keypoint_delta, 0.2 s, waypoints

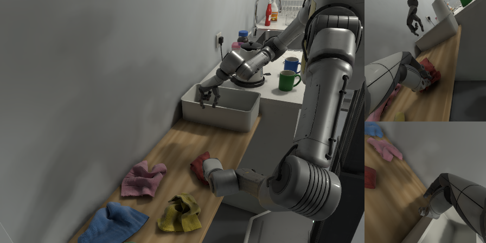R 84 655 1148, 0 100 0, -100 0 4, 17, tips 15 28 134, 16 75 136, 7 47 80, -11 44 71. L 72 782 804, -6 93 37, 16 38 -91, 0, tips 17 -43 134, 27 -55 136, 5 -54 135, -11 -52 132. Camera 818, -3 54 84, 100 6 0

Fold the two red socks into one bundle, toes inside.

R500500500504500500495500500t500500500i500500500m500500499r500500500 L497507505500500501500500501t504467484i493520490m500509495r500500500
